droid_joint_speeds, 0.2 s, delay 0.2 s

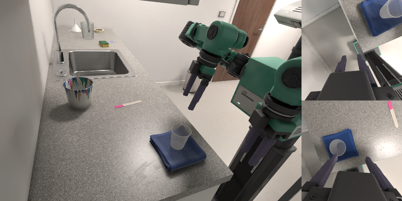R joints 115 43 -82 125 110 -101 105, 390 -87 190, 16 -6 -99, -34 -94 0, 80. L joints 101 60 -68 132 116 -109 57, 354 162 173, -1 0 -100, -34 -94 0, 30. Torso joints 749. Camera 749 336 507, -38 -75 -54, -92 37 12

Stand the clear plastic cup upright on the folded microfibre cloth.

done
